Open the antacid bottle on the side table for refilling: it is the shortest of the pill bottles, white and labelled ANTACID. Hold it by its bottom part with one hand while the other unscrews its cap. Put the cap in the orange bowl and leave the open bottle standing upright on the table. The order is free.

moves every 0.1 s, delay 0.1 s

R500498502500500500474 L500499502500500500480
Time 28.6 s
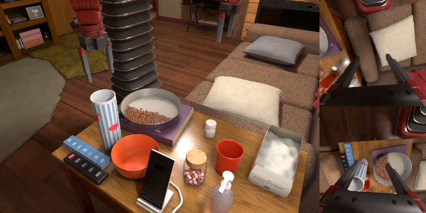C536 R448587417500600500566500575080e444486456 L568578486500600500566500575080e562486530

R503497501500502500500 L500498500500499501500
R507496499501505500500 L498497497500496501500e503506498
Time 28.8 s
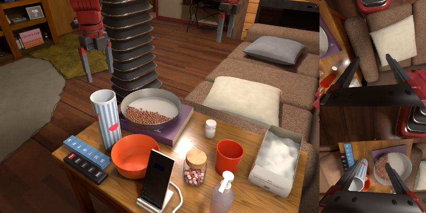C536 R448587417500600500566500575070e444486456 L568578486500600500566500575073e562486530

R515492496502511501500 L496495490500491503500e505509494
R524488493503517501500 L494493482500486505500e506512489
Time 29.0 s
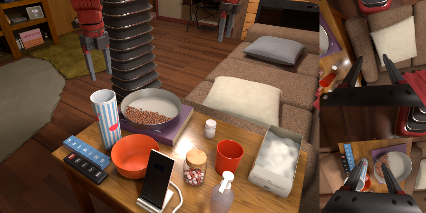C536 R450586417500600502570499571054e446485454 L567578484499600500563501578060e563487529

R536482490504526501500e524495483 L492490471499479508500
R547477487504534502500e525501485 L491488464499473510500
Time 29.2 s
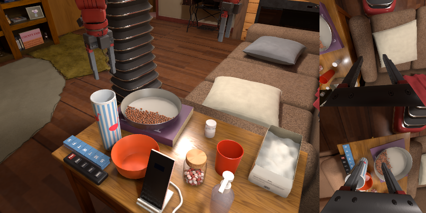C536 R455583415499600504580498561054e450483451 L566576480494600500554503584060e564489526

R555472486504541503500e525509488 L487486456497467512500
R557468485502545504500e531510488 L486485454496464514500
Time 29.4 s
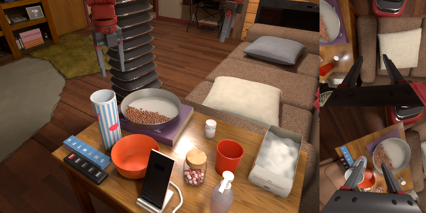C536 R462580413499600506589498546054e452483450 L565575474489599498542507591060e564490524

R559466486501547505500e540503487 L484483451494461515500
R560464487499548505500e547492488 L483480450493461517500
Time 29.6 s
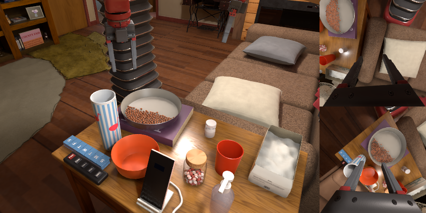C536 R473575410498600507598500520054e457485448 L562572465481598492519511597060e564493519

R562463489498548504500 L482478449491460518500
R563461490496548503500 L482477449490460520500
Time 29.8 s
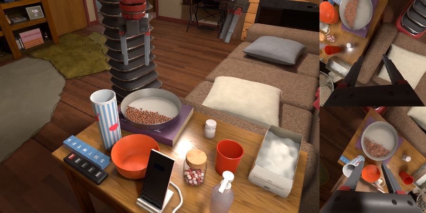C536 R483569407497600507600503491054e465484446 L560569456475595483494516599060e563494516

R563460494496548502500 L483475449488460521500
R563460498495549500500 L484474450486461522500
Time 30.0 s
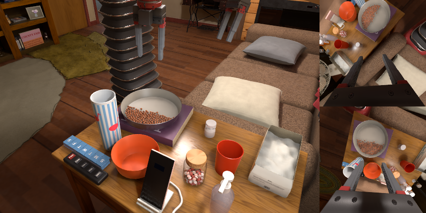C536 R497561405498600505590505456054e478477445 L556564444468589467462519590060e563491514

R561461500495547498500 L486475455486463521500
R557463502496544497500e535490506 L489477460486465519500
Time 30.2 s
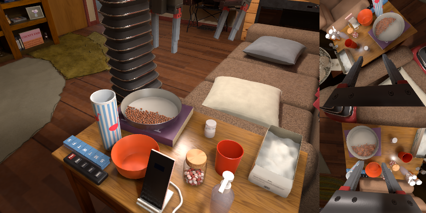C536 R508554404499600503573502432054e486472446 L553560435465581453440520578060e563487513

R552467505497542496500e528498507 L490478466486467518500
R550470506498541494500 L491478470485468516500
